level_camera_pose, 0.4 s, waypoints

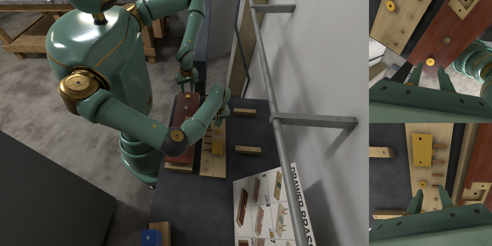R 106 722 490, -1 100 0, -99 -1 -13, 38. L -23 679 696, 0 100 0, -96 0 -29, 38. Base. Camera 811, -5 82 57, 100 6 0
R526681373499600500401499487038 L494670424500600500404500471038 B500500500

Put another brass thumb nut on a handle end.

R531682374500600500407500463038
